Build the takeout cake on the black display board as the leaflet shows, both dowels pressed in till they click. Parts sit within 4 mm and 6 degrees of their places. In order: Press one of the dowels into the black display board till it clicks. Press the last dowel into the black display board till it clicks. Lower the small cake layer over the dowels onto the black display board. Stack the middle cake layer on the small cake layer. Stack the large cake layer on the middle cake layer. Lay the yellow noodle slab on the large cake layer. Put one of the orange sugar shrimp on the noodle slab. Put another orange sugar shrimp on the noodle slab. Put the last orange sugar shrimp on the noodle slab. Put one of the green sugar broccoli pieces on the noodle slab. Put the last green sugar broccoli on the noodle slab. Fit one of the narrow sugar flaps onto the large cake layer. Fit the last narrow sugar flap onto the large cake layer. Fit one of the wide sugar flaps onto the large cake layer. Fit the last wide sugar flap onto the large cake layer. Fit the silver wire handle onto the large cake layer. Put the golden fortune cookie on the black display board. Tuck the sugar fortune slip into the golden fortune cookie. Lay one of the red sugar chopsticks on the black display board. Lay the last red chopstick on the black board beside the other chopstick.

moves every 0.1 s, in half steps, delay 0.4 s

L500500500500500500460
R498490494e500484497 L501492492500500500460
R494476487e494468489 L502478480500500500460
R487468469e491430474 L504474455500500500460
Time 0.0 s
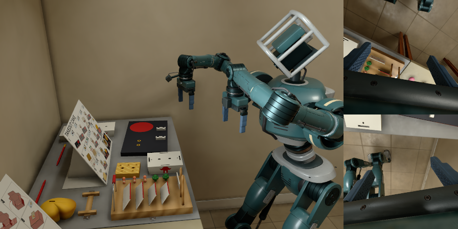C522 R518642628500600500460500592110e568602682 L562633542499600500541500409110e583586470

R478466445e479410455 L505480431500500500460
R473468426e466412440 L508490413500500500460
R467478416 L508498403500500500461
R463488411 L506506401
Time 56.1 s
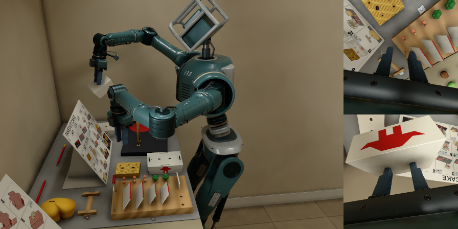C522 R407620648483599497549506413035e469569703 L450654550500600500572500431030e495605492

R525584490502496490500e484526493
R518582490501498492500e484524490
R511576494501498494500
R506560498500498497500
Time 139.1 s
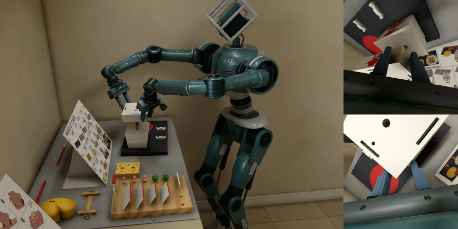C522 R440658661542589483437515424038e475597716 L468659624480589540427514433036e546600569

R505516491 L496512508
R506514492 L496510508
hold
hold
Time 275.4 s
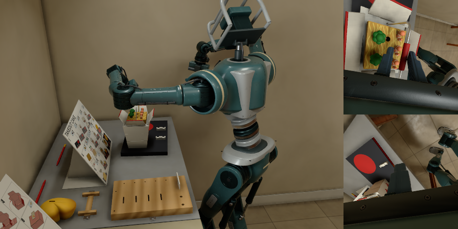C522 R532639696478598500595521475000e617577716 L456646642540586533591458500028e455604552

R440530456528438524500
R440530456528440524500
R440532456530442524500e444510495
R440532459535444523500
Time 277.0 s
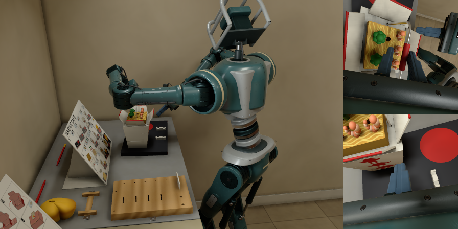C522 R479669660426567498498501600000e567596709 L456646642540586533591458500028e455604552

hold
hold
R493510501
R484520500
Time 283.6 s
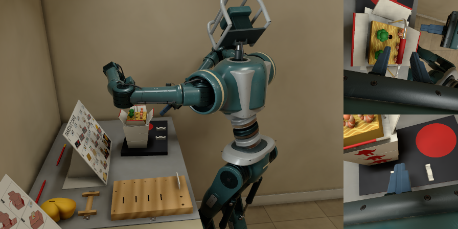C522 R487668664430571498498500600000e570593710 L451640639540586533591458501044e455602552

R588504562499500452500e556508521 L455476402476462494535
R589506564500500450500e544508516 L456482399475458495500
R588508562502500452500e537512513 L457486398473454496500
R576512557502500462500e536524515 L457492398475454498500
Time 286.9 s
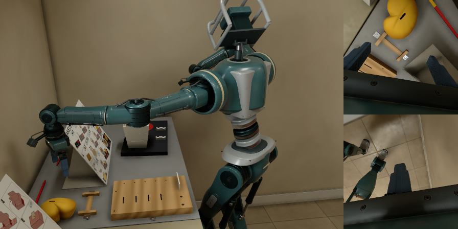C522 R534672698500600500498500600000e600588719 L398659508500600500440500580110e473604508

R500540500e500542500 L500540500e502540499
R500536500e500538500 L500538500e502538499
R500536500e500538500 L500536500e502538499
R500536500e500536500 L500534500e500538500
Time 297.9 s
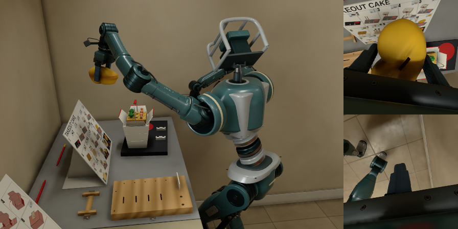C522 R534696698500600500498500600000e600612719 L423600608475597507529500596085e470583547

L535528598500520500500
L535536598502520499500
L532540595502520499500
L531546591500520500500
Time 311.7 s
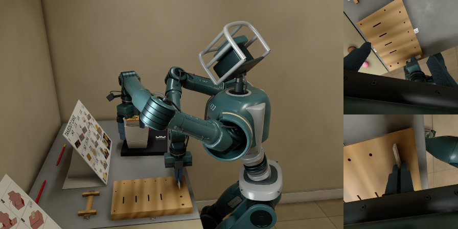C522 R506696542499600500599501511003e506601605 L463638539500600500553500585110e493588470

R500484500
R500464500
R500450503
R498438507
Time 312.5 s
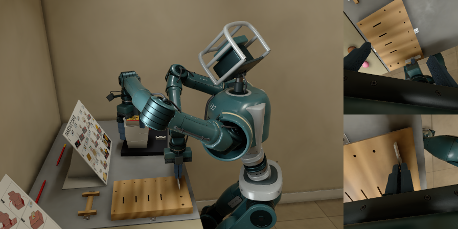C522 R506689542499600500599501511003e507598608 L463638539500600500553500585110e493588470

R473434580
R471440587502502499500
R470448590e536486582
R470454592502502499500e539490579
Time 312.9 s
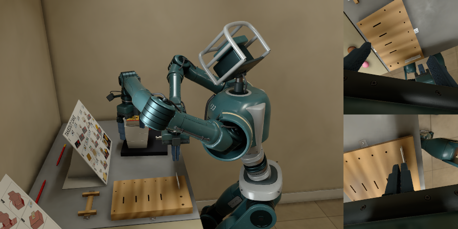C522 R503671550499600499599501511003e511589621 L463638539500600500553500585110e493588470

R467456595
R465460596500502500500
R465464596
R467468598503502500500
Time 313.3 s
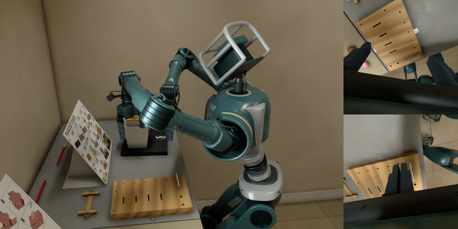C522 R497657569499600499600501510003e518585640 L463638539500600500553500585110e493588470

R466472601503504500500e539508553
R465474599e537510547
R465476599500502500500e533514543
R465480602e531516537
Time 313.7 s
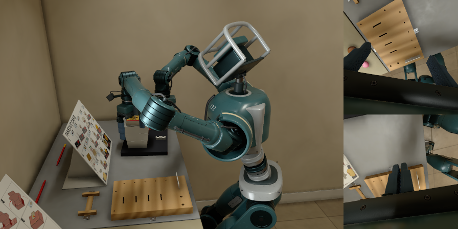C522 R490648590499600499600501508003e526587657 L463638539500600500553500585110e493588470

R463484603e526516531
R463486603500502500500e520516527
R465490602
R463494603503502500500
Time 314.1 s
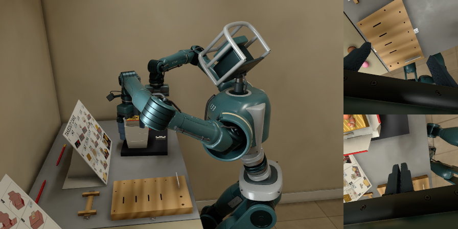C522 R482643613499600499600501506003e534589668 L463638539500600500553500585110e493588470

R463498603503502500500
R465502602
R465506605500502500500
R465512602500504500500
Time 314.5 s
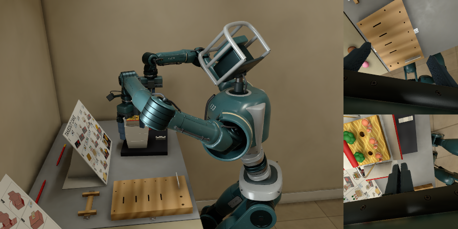C522 R475639635500600499600500505003e539593674 L463638539500600500553500585110e493588470

R464520600e482514494
R464528600
R465538596501502502500
R466548591
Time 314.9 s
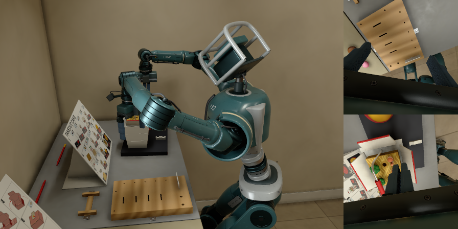C522 R467640658500600499600500504003e539597676 L463638539500600500553500585110e493588470

R468562581
R472576570
R477584550501502502500
R484582531
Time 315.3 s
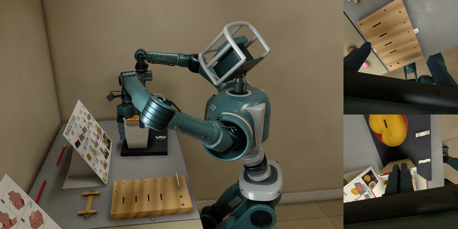C522 R460646681500600499600500502003e534602675 L463638539500600500553500585110e493588470

R492564515
R494542505
R497520500
R499506498
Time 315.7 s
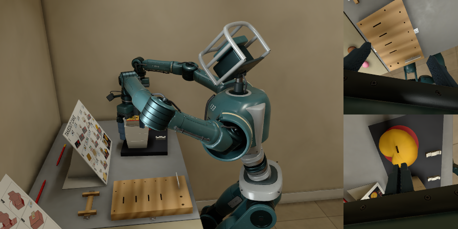C522 R455661696500600499600500501003e525612671 L463638539500600500553500585110e493588470

hold
hold
R500480497500500500516
R502456493
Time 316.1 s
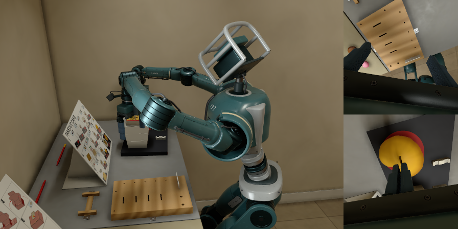C522 R454672698500600499600500501003e523617670 L463638539500600500553500585110e493588470

R506430479
R513418463
R521420444
R527432426502498499500e544450518
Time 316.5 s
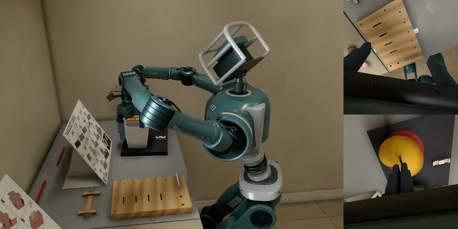C522 R454670698500600500600500500003e523617670 L463638539500600500553500585110e493588470

R531448415e542456517
R533462405499498498500
R533476402
R535484401500498500500
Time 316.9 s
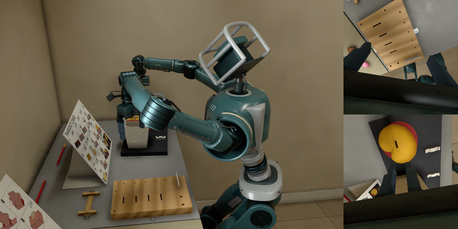C522 R456654690500600500600500501019e529608673 L463638539500600500553500585110e493588470

R535492398
R534498397497498500500
R534502397e502484493
R535506398499498498500e498482488
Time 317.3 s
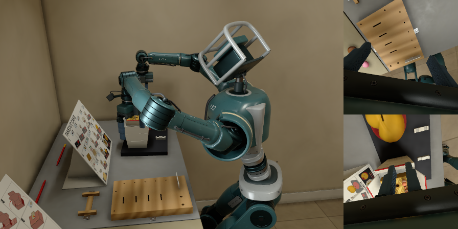C522 R463645670500600501600500502019e537600676 L463638539500600500553500585110e493588470

R534512399e490486485
R532514398499498498500e485488482
R534516399e481488480
R535518401497498500500e477486475
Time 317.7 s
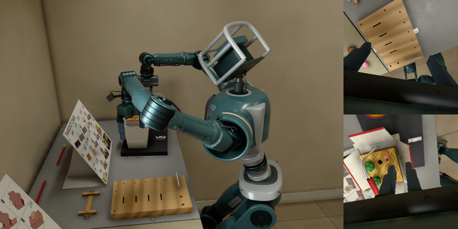C522 R470644648499600501600501503019e540597677 L463638539500600500553500585110e493588470

R533522402498496501500
R533524402
R533528402499498498500
R532528404499498498500
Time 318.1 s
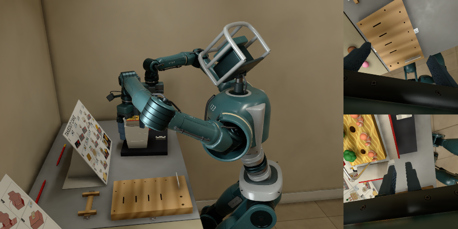C522 R478646626500600501600500505019e537594672 L463638539500600500553500585110e493588470

R533530405e461488444
R533534405500498500500e462488438
R532534406e461492434
R532536406e460498429
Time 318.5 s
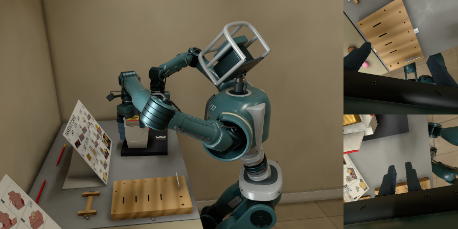C522 R485652604499600501600501507019e530591664 L463638539500600500553500585110e493588470

R531540409498498501500e462502425
R530544408e464506418
R530546410499498498500e467512416
R528550412499498498500
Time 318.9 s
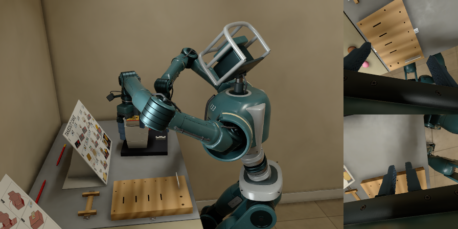C522 R492659583499600501600501508019e521589651 L463638539500600500553500585110e493588471

R528554415498498501500
R527558420
R523564434
R518564449
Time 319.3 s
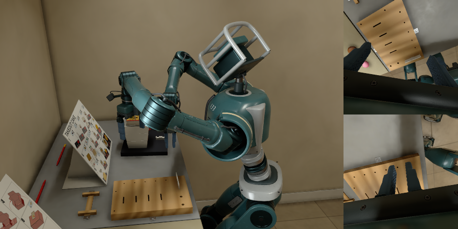C522 R499668563499600501600501509019e513590633 L463638539500600500553500585110e493588471

R510550468
R503534485
R501518494500498500500
hold
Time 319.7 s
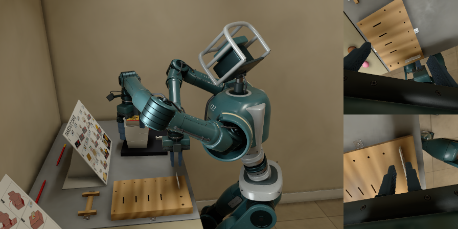C522 R505681546499600501599501510019e508596614 L463638539500600500553500585110e493588471

hold
hold
hold
R495504504499500493500
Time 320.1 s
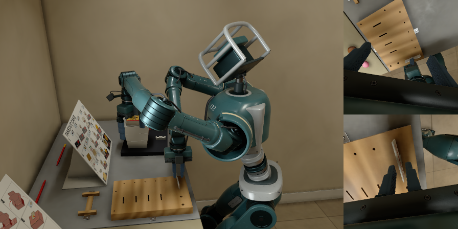C522 R506689541499600501599501511019e506600607 L463638539500600500553500585110e493588470

R492510506498500488500
R495520507500500490500
R500526503
R502526499
R502520499
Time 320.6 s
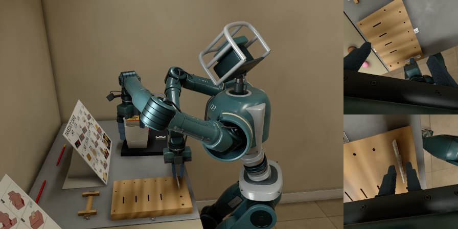C522 R506690541502600500599498511019e506602608 L463638539500600500553500585110e493588470

R500510500
R500504500
hold
R500500500500500500487
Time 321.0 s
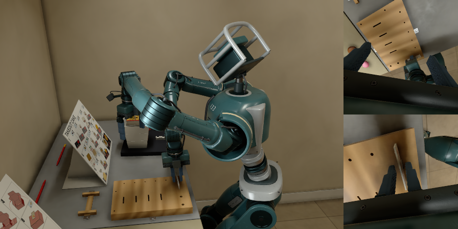C522 R506695542505600500599495511019e505606609 L463638539500600500553500585110e493588470

hold
hold
hold
R500500500500500500497
hold
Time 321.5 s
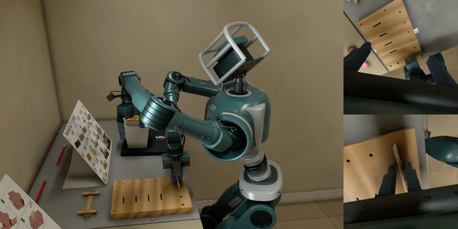C522 R506696542505600500599495511019e504607608 L463638539500600500553500585110e493588470

R498500501500500500504
hold
R500500500
hold
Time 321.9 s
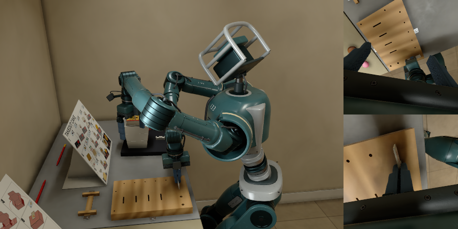C522 R506696542505600500599495511002e504607608 L463638539500600500553500585110e493588470

hold
R500484500
R500466500
R498450501
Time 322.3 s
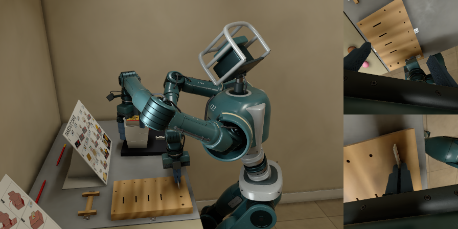C522 R506696542506600500599494511002e504607608 L463638539500600500553500585110e493588470

R498438507
R492422522e515454537
R486412540
R480414558
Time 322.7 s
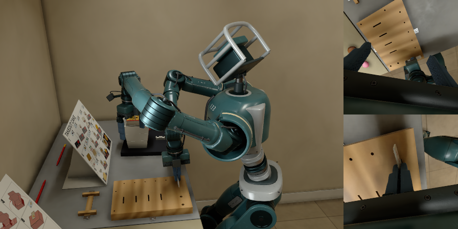C522 R506693542505600500599495511002e505605609 L463638539500600500553500585110e493588470

R476426572500500500500
R473434580501502502500
R472440585501502502500
R470448590
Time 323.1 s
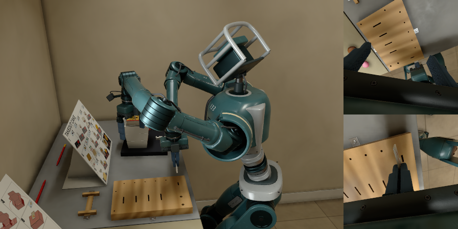C522 R504676547505600500599495511002e508596617 L463638539500600500553500585110e493588470

R469454591500502500500
R468456594e540490573
R468460596
R467464598501502502500
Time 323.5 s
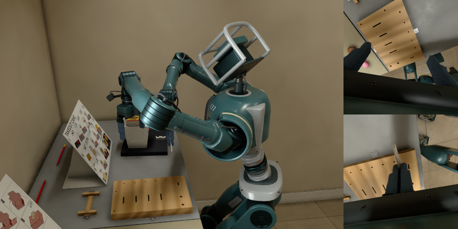C522 R498661564504600500599496510002e513590635 L463638539500600500553500585110e493588470

R465468599
R465472599
R468474599501502502500
R466476601e537510545
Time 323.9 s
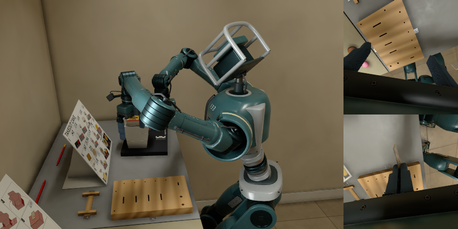C522 R491651585504600499599496509002e522589652 L463638539500600500553500585110e493588470

R465480602e533508537
R465484602501502502500e528512531
R465488602e523516528
R465490602e519516523
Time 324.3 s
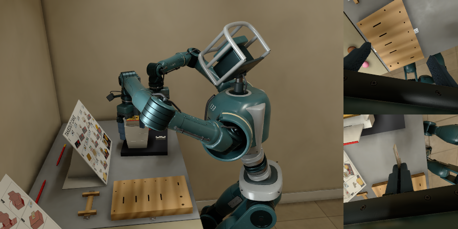C522 R484644607503600499600497508002e530592665 L463638539500600500553500585110e493588470

R463492603501502502500e515514518
R463498603e509514514
R465502602e503514510
R465508602500502503500e498516507
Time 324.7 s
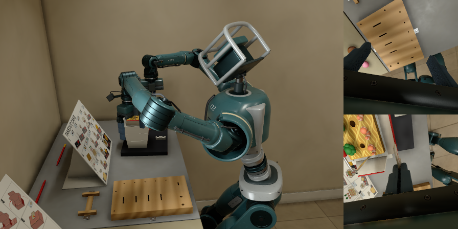C522 R476641629502600500600498507002e536594673 L463638539500600500553500585110e493588470

R463514603e493518504
R465520602e486518499
R465528599
R464538595501502502500
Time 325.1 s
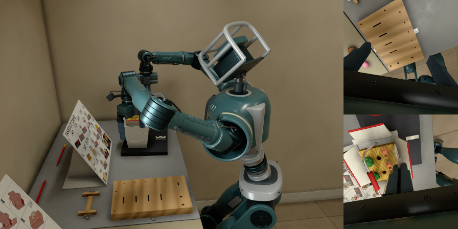C522 R469640652502600500600498506002e538598676 L463638539500600500553500585110e493588470

R466548591
R470564580
R472576567503500503500
R480582548
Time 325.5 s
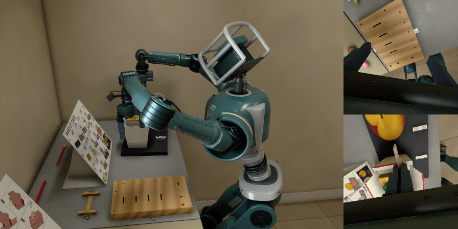C522 R462644675501600499600499505002e535602676 L463638539500600500553500585110e493588470

R486582530501502502500
R490566516
R494542505
R498518501
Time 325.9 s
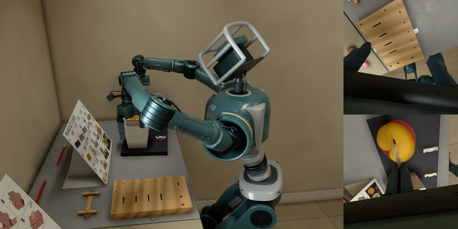C522 R456658693501600499600499504002e527610672 L463638539500600500553500585110e493588470

R500506500
hold
hold
hold
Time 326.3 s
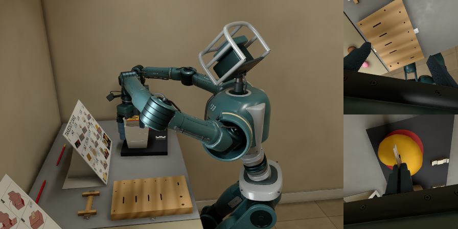C522 R454672697501600500600499503002e524618671 L463638539500600500553500585110e493588470

R499506498498498501500
R496512498498496504500
R496516498
R499514498
hold
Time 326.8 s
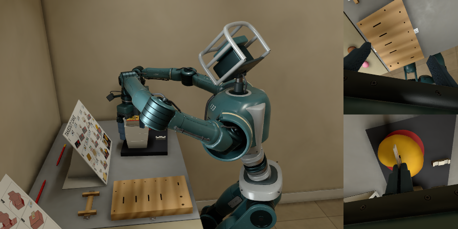C522 R454673697500600500600500503002e524618671 L463638539500600500553500585110e493588470

R500502500
hold
hold
R500512500
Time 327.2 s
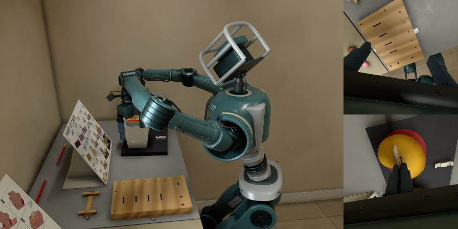C522 R453676697499600499600501505002e525619672 L463638539500600500553500585110e493588470

R500522500
R500526500499500498500
R498522501
R498514501
R499506498500500500513
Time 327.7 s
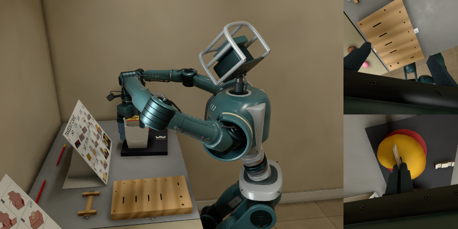C522 R453677697498600499600502505003e525620672 L463638539500600500553500585110e493588470

hold
R500500500
hold
hold
